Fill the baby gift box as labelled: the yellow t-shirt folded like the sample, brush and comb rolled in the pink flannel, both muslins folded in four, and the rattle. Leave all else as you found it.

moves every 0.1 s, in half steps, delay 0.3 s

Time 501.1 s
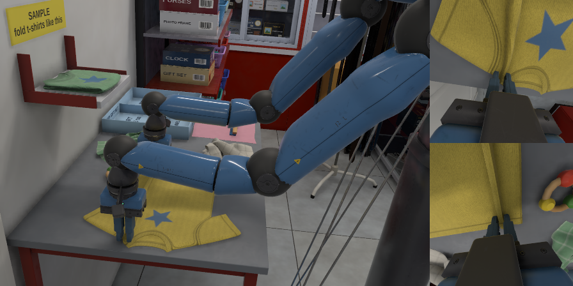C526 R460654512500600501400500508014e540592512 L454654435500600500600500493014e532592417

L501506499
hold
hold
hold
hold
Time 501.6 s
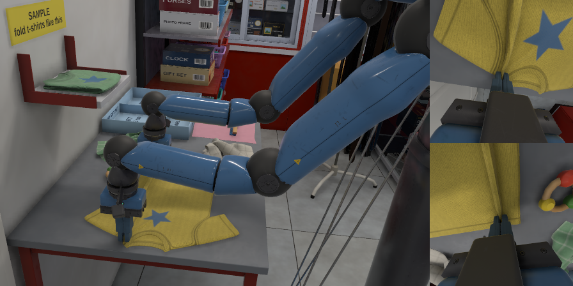C526 R460654512500600500400500508006e540592512 L454654435500600500600500493005e532592417

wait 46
R500498500501500501500 L500500500
R500492500500500503500 L501492499500500503500
R500484500499500504500 L501484499500500506500
R500476500500500506500 L501478499500500506500
R500474500500500506500 L500474500500500506500
R501474499500500506500 L500474500500500506500
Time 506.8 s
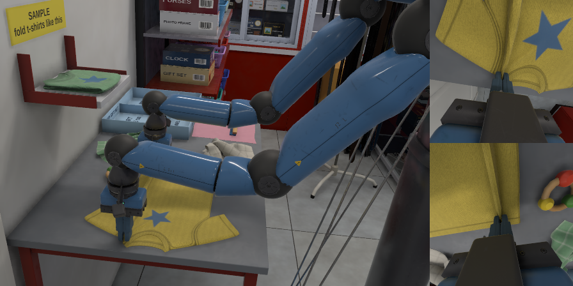C526 R460653512499600500400499508005e541593512 L454653434498600500600502493005e533593417

R500474500502500507500 L500474500500500506500
R500474500502500507500 L500474500500500508500
R500472500500500508500 L499472501500500508500
R501470501500500508500 L499470501500500508500
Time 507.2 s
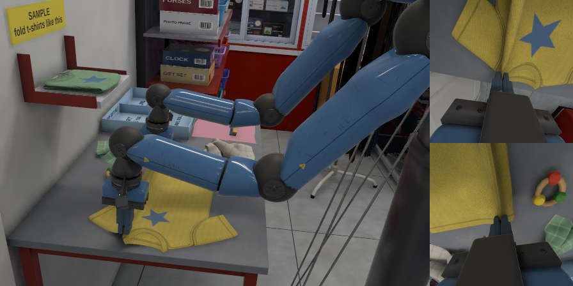C526 R460647512494600501400494508005e543594512 L454647434494600501600506493005e535594416

R502466504501500511500 L499466504501502511500
R500464506501500514500 L499464504502502513500
R500462506501500514500 L497462506501500514500
R499460507501502514500 L498460509501500514500
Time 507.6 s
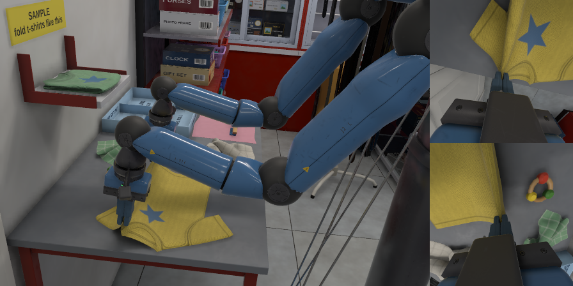C526 R460640512486599501401486508005e547597512 L454640435486599501599514492005e539596416

R500460508502502515500 L498460509502502515500
R502460510502502515500 L498460509501502517500
R501458511501502517500 L498458511501502517500
R501458511501502517500 L498458511501502517500
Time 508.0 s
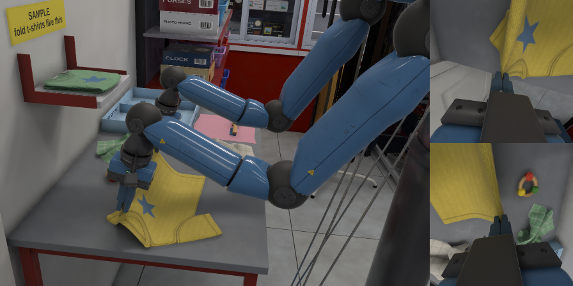C526 R460631514474597502404474508005e551599512 L453631437474597503596526492005e542598416

R502460510502500515500 L498460511501502517500
R502460510502500515500 L498460511502502515500
R501462511502502515500 L496460510502500515500
R501462511502502515500 L496462510502500515500
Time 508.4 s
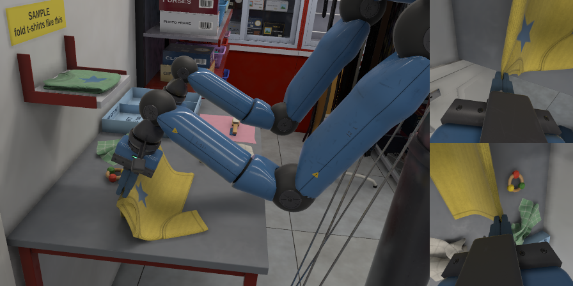C526 R460623516464593504407463509005e554601513 L453623439464593504593537491005e545599416

R503464511501502514500 L498464511501502514500
R505464513502502513500 L498464514502504513500
R503462514503504514500 L497462516502504513500
R502462515503504514500 L497462516502502515500
